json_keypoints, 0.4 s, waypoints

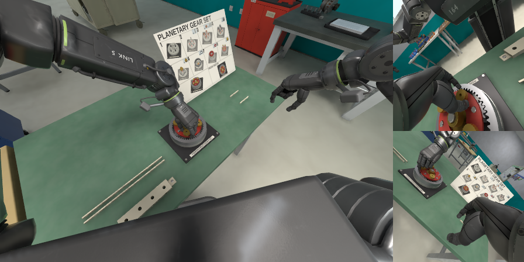R 352 -341 182, 1 0 -100, 82 58 1, 25, tips 12 13 105, 12 66 106, 5 36 62, -9 33 55, -18 33 50. L 375 -38 81, 0 0 -100, 76 65 0, 18, tips 13 -18 104, 13 -60 106, 5 -37 62, -8 -34 54, -18 -33 49. Base. Head -13 57. Camera 121 -17 481, 53 -12 -84, -22 -98 0
{"right": {"points": [350.8, -341.0, 301.6, 333.3, -353.8, 181.5, 370.1, -327.9, 181.8], "thumb": [12.5, 13.4, 104.6], "index": [12.4, 65.8, 105.7], "middle": [5.1, 36.2, 62.1], "ring": [-8.7, 33.5, 55.3], "little": [-18.1, 32.9, 50.2]}, "left": {"points": [375.7, -38.2, 201.2, 389.6, -25.8, 81.2, 360.8, -50.4, 81.3], "thumb": [12.9, -17.8, 104.4], "index": [12.9, -59.9, 105.8], "middle": [5.0, -36.8, 61.8], "ring": [-8.2, -33.7, 53.7], "little": [-18.4, -33.2, 48.6]}, "base": [0.0, 0.0, 0.000], "head": [-0.218, 0.993]}

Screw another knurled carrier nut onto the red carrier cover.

{"right": {"points": [350.7, -340.8, 301.7, 333.1, -353.8, 181.5, 370.0, -327.8, 181.8], "thumb": [12.6, 13.4, 104.6], "index": [12.4, 65.9, 105.7], "middle": [4.8, 36.8, 61.7], "little": [-17.9, 32.9, 50.3]}, "left": {"points": [379.6, -40.1, 201.2, 388.8, -24.2, 81.2, 371.8, -55.8, 81.1], "thumb": [12.9, -19.8, 104.4], "index": [12.9, -59.1, 105.8], "middle": [4.7, -37.1, 61.9], "ring": [-8.2, -33.7, 53.8], "little": [-18.2, -33.1, 49.2]}, "head": [-0.215, 0.992]}
